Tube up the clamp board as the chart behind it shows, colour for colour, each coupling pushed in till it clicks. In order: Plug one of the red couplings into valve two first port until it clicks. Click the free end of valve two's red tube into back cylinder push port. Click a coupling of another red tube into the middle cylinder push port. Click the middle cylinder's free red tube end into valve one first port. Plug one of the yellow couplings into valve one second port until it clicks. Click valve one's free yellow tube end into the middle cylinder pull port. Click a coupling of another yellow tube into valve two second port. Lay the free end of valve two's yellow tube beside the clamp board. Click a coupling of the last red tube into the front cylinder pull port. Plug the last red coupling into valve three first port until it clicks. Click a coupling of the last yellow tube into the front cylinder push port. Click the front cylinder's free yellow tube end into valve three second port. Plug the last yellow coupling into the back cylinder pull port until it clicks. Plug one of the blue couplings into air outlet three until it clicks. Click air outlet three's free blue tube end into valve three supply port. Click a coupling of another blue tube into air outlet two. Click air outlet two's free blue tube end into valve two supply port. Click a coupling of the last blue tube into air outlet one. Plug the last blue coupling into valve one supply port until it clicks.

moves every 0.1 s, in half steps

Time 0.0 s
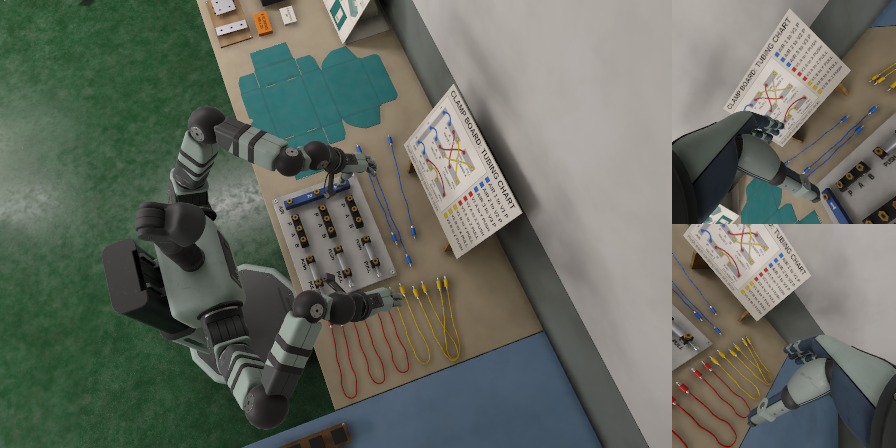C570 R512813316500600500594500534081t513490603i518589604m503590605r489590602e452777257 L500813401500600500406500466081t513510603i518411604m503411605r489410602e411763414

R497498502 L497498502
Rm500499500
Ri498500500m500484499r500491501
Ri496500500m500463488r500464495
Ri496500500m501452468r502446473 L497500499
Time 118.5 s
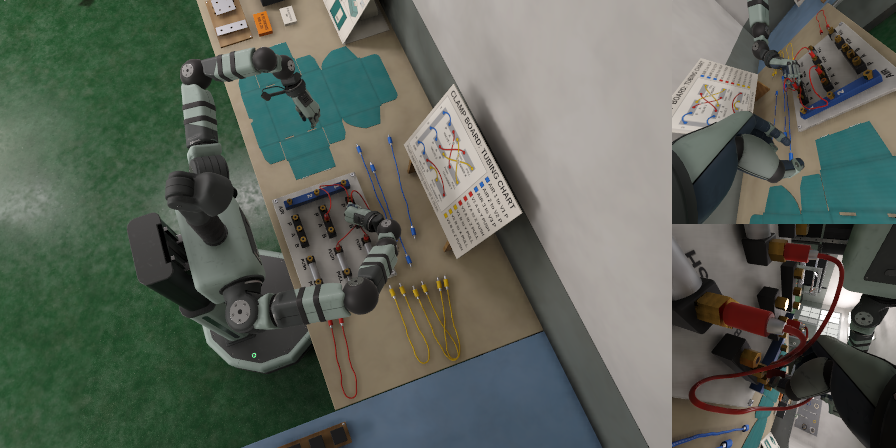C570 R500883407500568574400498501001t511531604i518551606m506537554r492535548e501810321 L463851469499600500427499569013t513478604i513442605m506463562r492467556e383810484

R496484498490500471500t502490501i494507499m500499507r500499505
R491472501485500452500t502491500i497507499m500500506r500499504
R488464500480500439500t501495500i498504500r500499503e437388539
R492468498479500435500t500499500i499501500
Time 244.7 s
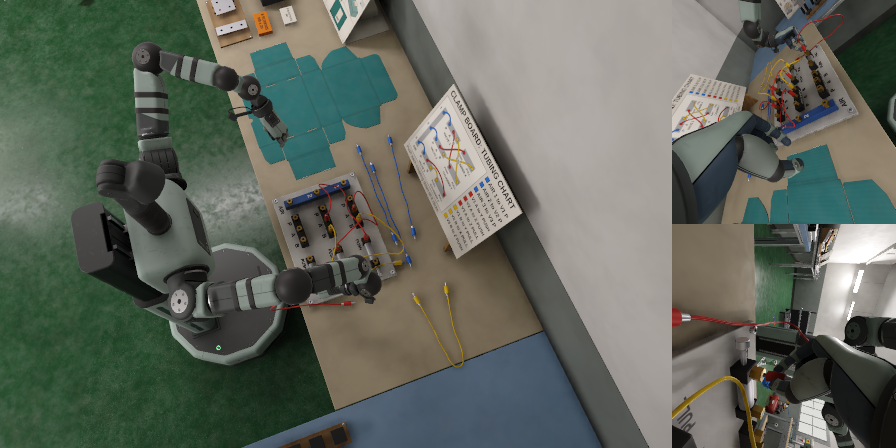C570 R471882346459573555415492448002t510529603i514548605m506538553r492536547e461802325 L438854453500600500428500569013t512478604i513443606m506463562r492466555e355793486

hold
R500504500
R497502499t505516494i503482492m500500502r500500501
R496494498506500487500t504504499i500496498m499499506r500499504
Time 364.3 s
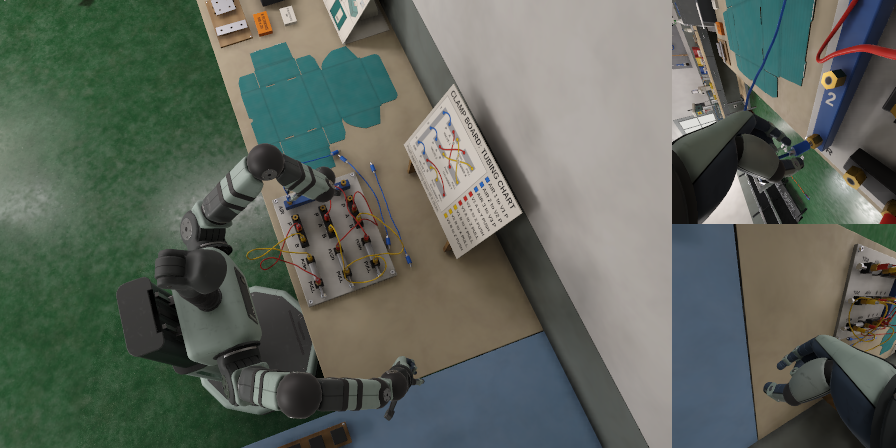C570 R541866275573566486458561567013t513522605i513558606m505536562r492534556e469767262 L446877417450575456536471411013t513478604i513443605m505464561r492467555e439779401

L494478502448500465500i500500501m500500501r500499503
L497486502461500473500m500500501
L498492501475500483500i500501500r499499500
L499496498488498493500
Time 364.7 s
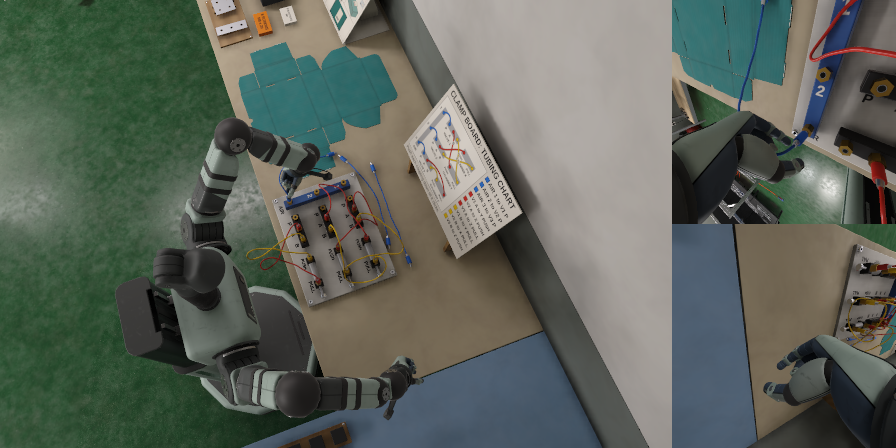C570 R541866276573566485458561567013t513522605i513558606m505536562r492534556e469767262 L446873417464567435527441424013t513479604i513442606m505464562r492466558e422776414

hold
L498500497500500500500r500500499
L497500499
Lr501500499
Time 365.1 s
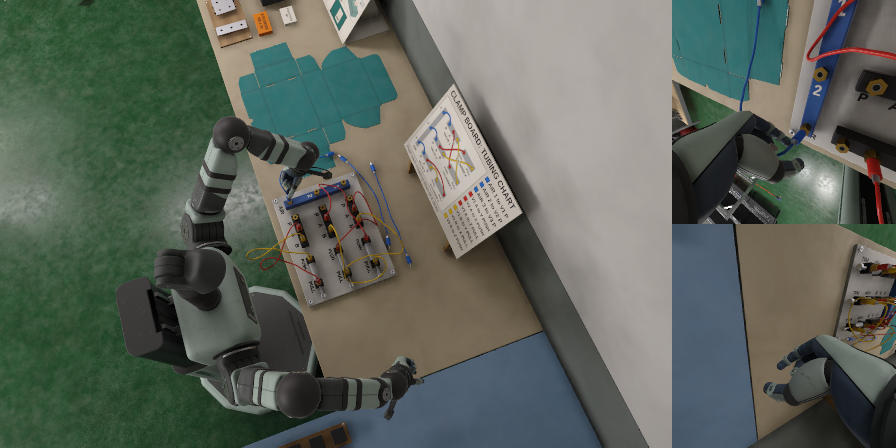C570 R541866276573566485458561567013t513522605i513558606m505536562r492534556e469767262 L446873417466566433526438426013t513478604i513443605m505463562r491466557e422776415

hold
Lr500500499
hold
L498500497r500501499
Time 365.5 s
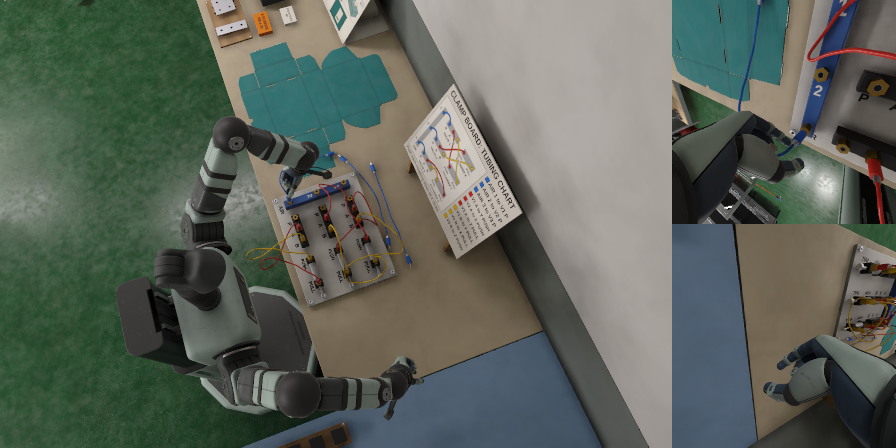C570 R541866276573566485458561567013t513522605i513558606m505536562r492534556e469767262 L446873417466566433526438426013t513478604i513443605m505463562r492466556e422776415

L497502495
L497506495
L498510497
L498510501
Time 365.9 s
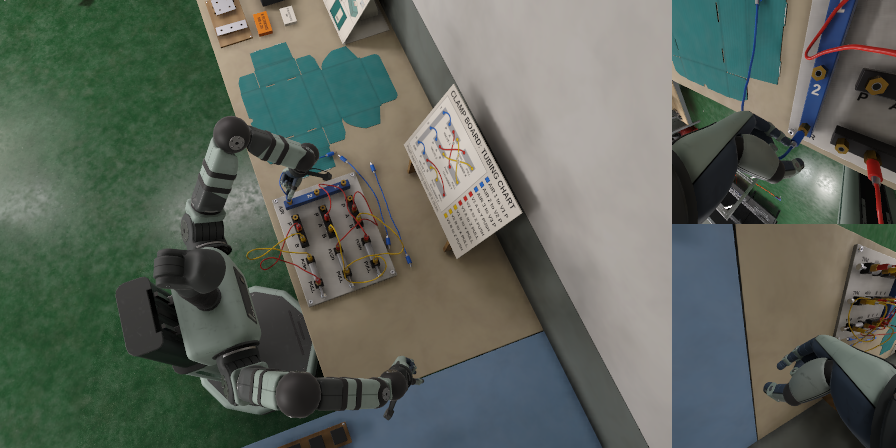C570 R541866276573566485458561567013t513522605i513558606m505536562r492534556e469767262 L446874416466566433526438426013t513478604i513444605m505463562r492467555e422777415

L498512504
L498514504i500497501
L497514502
L496514501i499491502
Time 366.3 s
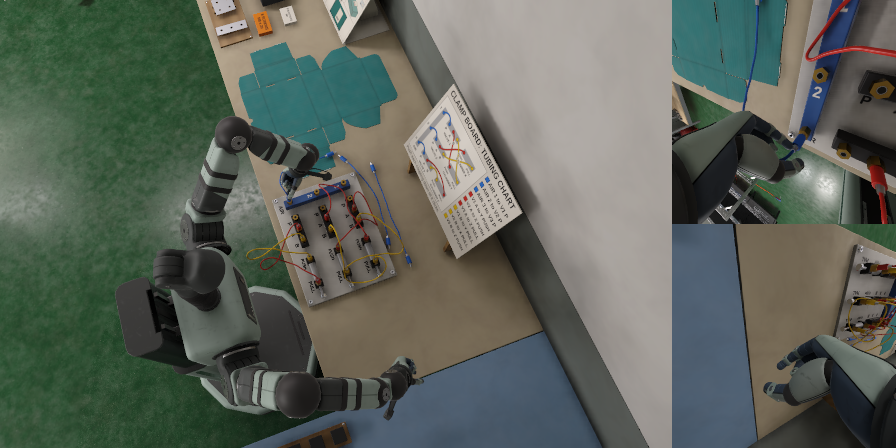C570 R541866275573566485458561567013t513522605i513558606m505536562r492534556e469767262 L446876417466566433526438426009t513479604i513450603m505463562r492467555e423778416

L497514499i499488503r500499501
L497514499i498484504
L496516498i498481505
L495516496i498478505
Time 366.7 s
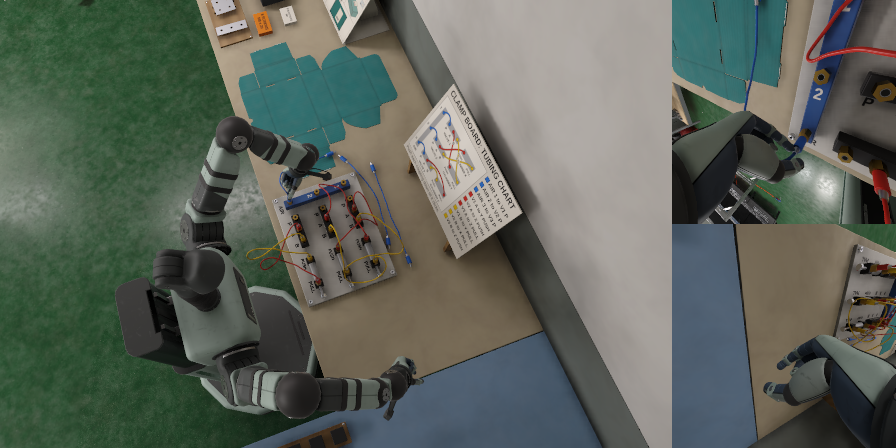C570 R541866275573566486458561567013t513522605i513558606m505536562r492534556e469768262 L446877418466566433526439426007t513478604i514455602m505463562r492466556e423778416

L497518495i497475505
L497518495i497471505
L497520495i497468505
L496522493i497465504
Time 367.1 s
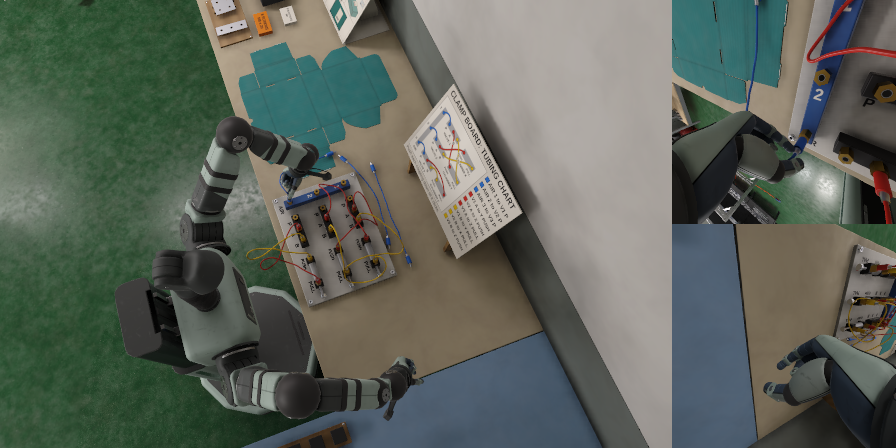C570 R541866275573566486458561567013t513522605i513558606m505536562r492534556e470768262 L446877418466566433526439426006t513478604i515457601m505463562r492466556e424779417

L496524493i497462504
Li497459503
Li497457503
Li497455502
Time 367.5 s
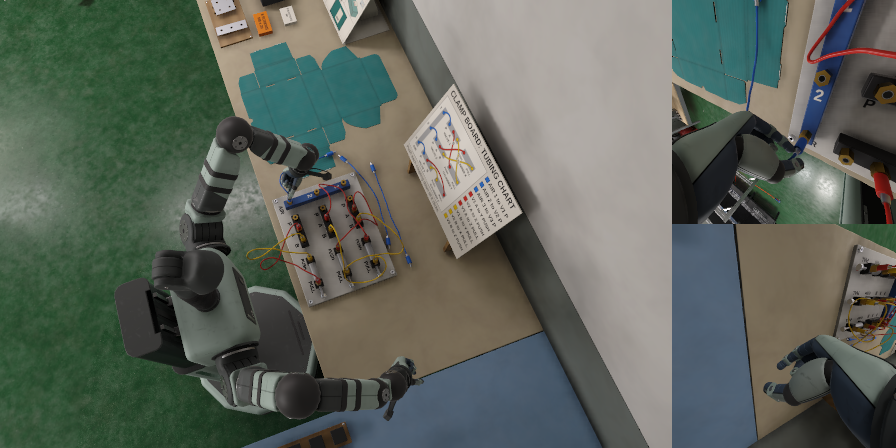C570 R541866275573566486458561567013t513522605i513558606m505536562r492534556e470768262 L446878418466566433526439426006t513478604i515457601m505463562r492466556e424779417

Li497453502
Li497454502
L493524493
L490524492
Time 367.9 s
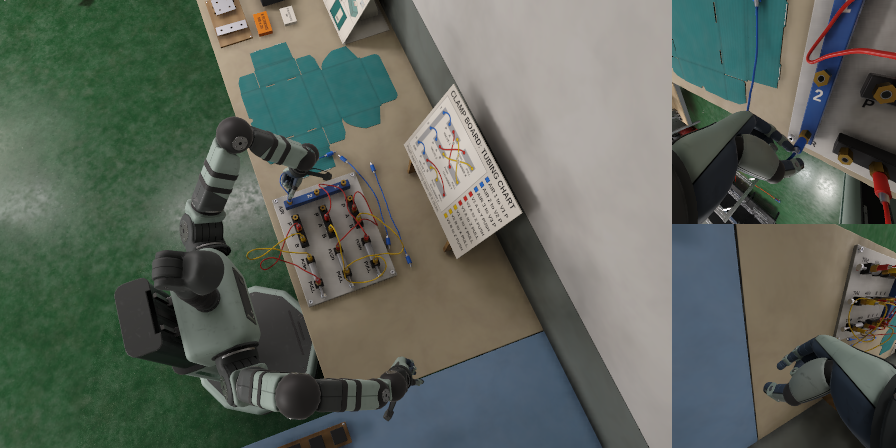C570 R541866275573566486458561567013t513522605i513558606m505536562r492534556e470768262 L446878418466567433526439425006t513478604i514456601m505463562r492466556e424779417

Li498455502
L490524492
Li498455502
Li500495500
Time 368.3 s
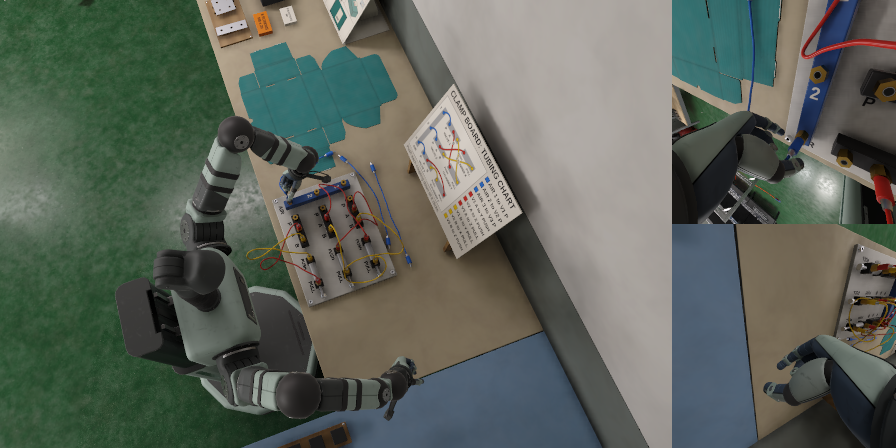C570 R541866275573566485458561567013t513522605i513558606m505536562r492534556e469768262 L445880417466566433526438426024t513478604i512420605m505463562r492466556e424780418

Li500523502
Li500528502
Li500519500
hold
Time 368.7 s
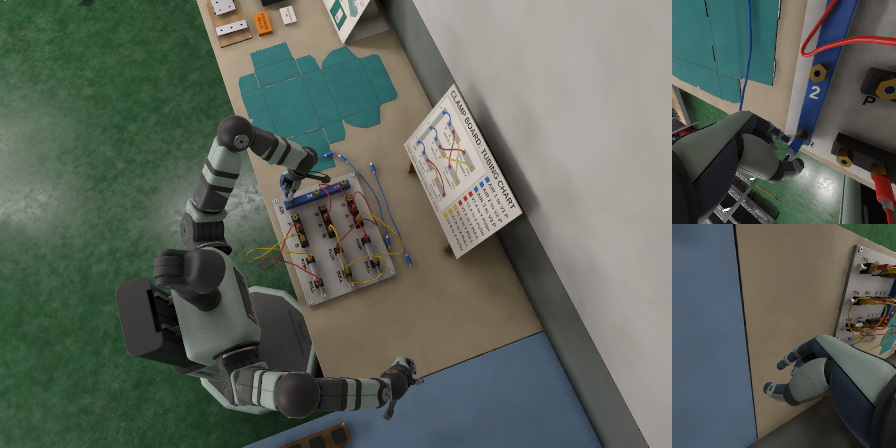C570 R541866275573566485458561567013t513522605i513558606m505536562r492534556e469767262 L445881417466566433526438426016t513478604i512437606m505463562r492466556e424780418

Li500504499
hold
hold
L513484506
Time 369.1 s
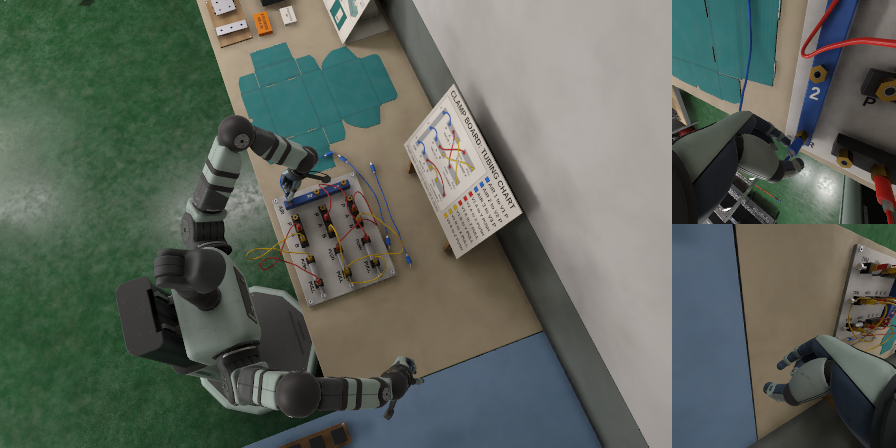C570 R541866276573566485458561567013t513522605i513558606m505536562r492534556e469767262 L445881417466566433526438426013t513478604i512443605m505463562r492466556e424780418

L529466515502498499500
L540446524511490498500
L543432534519478497500
L536436541531466492500
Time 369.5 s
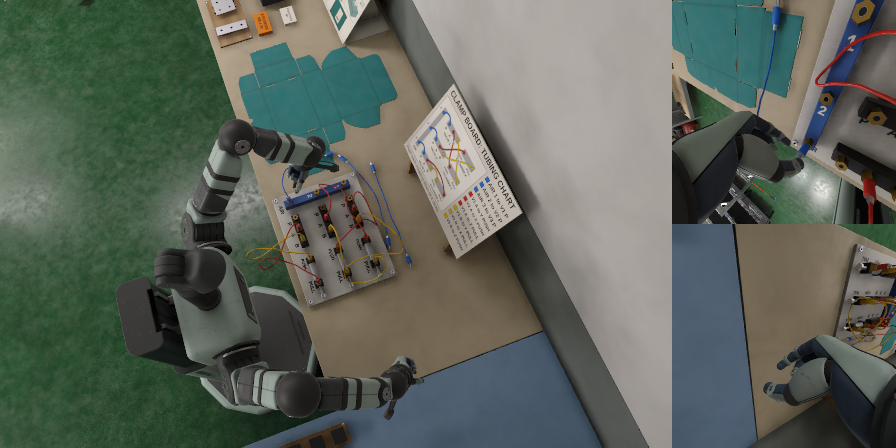C570 R541866276573566485458561567013t513522605i513558606m505536562r492534556e469767262 L452872422470570435530442424013t513478604i512443605m505463562r492466556e425776412

L528450544538456489500
L525464541542450487500
L523474540541450485500
L528478544540450484500
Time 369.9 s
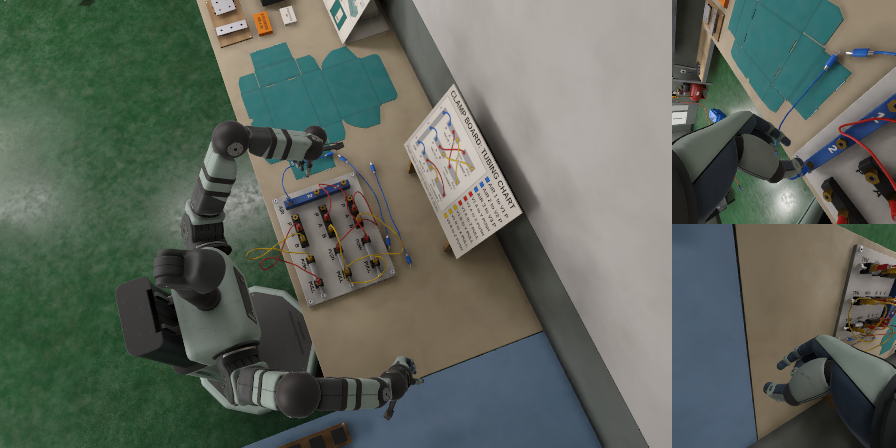C570 R541866276573566485458561567013t513522605i513558606m505536562r492534556e469767262 L461862433500589455555462425013t513478604i512443605m505463562r492466556e422773410

L532482549537452483500
L536486555531460485500
L537492557523470487500
L526508540512484492500
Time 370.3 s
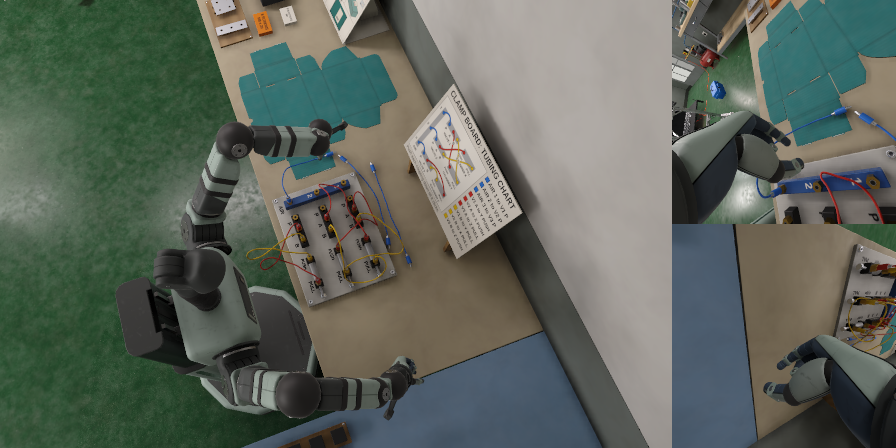C570 R541866276573566485458561567013t513522605i513558606m505536562r492534556e469767262 L468859444520595477571470436013t513478604i512443605m505463562r492466556e426775410

L510524520
L502518506
L497506499
hold
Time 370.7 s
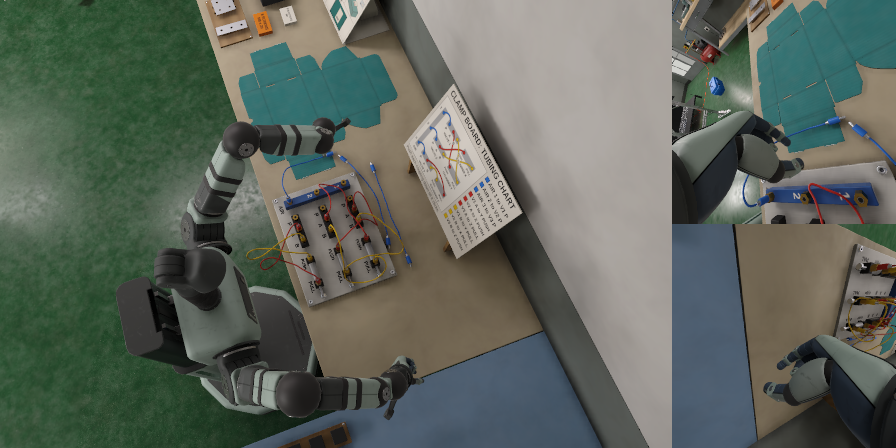C570 R541866276573566485458561567013t513522605i513558606m505536562r492534556e469767262 L471862448523596481573471439013t513478604i512443605m505463562r492466556e428777411

hold
hold
hold
L492502517507502500500
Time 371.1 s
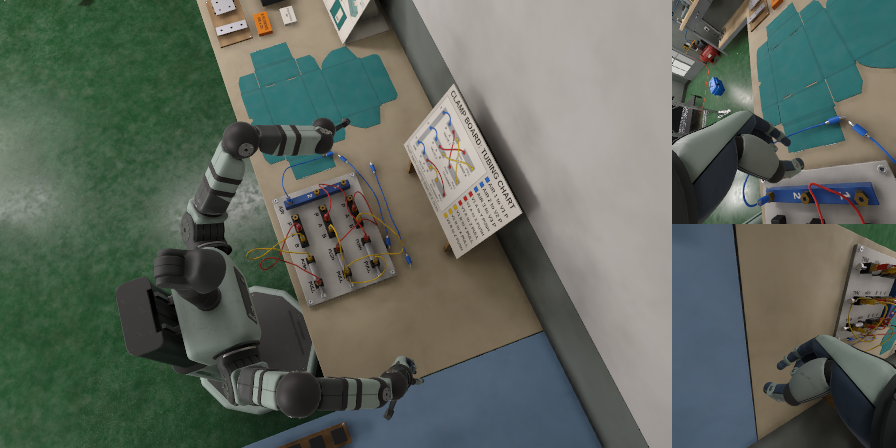C570 R541866276573566485458561567013t513522605i513558606m505536562r492534556e469767262 L471862448523596481573471439013t513478604i512443605m505463562r492466556e428777411

L486508533516506499500
L485522539528512496500
L486536533541518493500
L488542522544522488500
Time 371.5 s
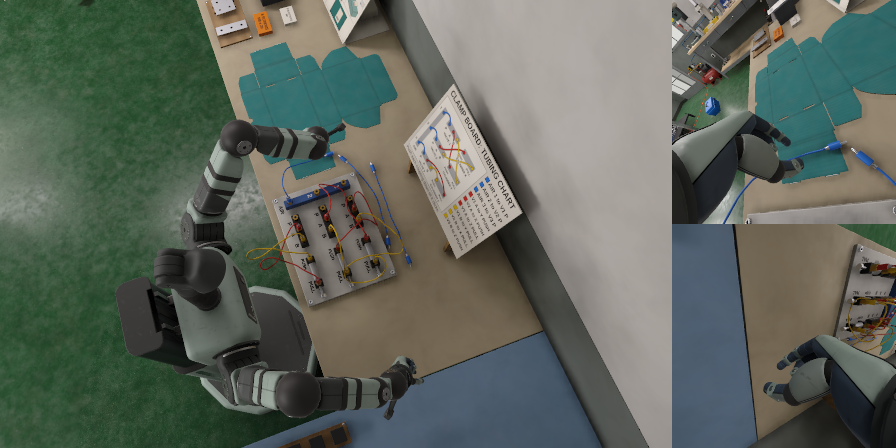C570 R541866276573566485458561567013t513522605i513558606m505536562r492534556e469767262 L469867456524597499567483428013t513478604i512443605m505463562r492466556e426777413

L490542511541524483500
L492542505538524478500
L492542505535524473500
L493544504528524470500
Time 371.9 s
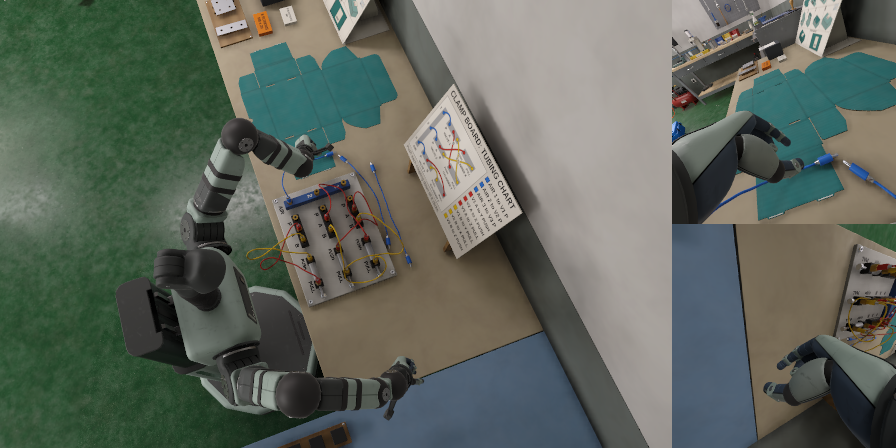C570 R541866276573566485458561567013t513522605i513558606m505536562r492534556e469767262 L468878459544587522549497413013t513478604i512443605m505463562r492466556e426780416

L493548504524522470500
L493554507519518474500
L493560507512514478500
L496550505507508488500
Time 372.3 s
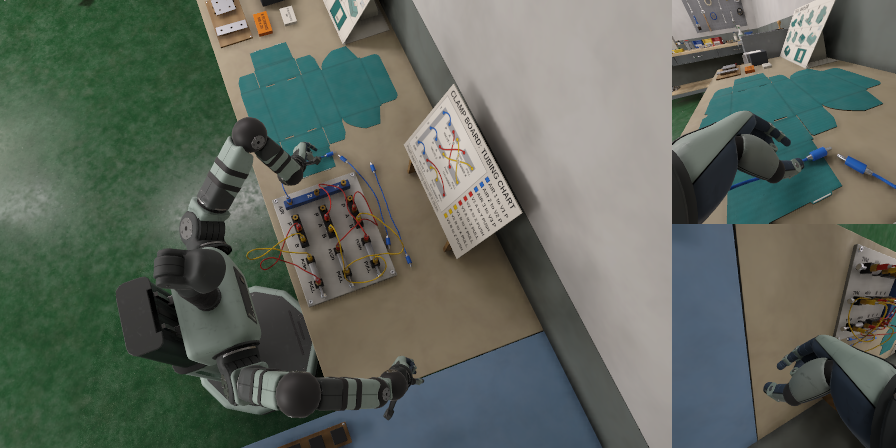C570 R541866276573566485458561567013t513522605i513558606m505536562r492534556e469767262 L467890460561575524538499407013t513478604i512443605m505463562r492466556e430790423

L497536502504502495500
L499518498
hold
hold
hold
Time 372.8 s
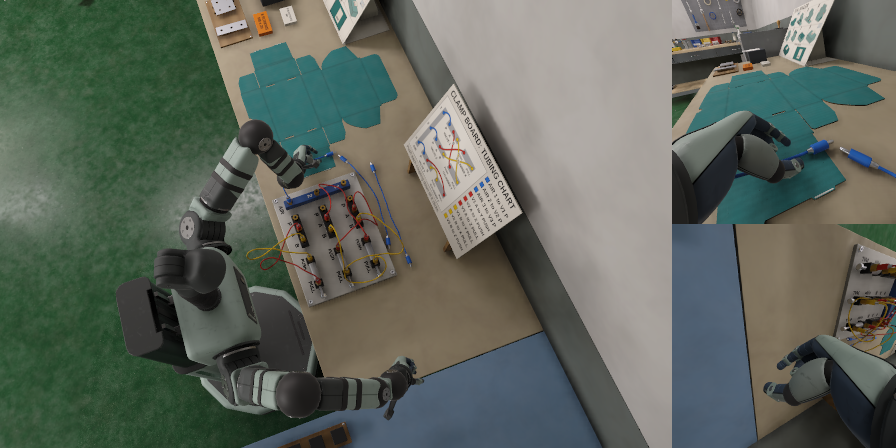C570 R541866276573566485458561567013t513522605i513558606m505536562r492534556e469767262 L467894460562574525538500407013t513478604i512443605m505463562r492466556e433795424

hold
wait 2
L499496498
hold
hold
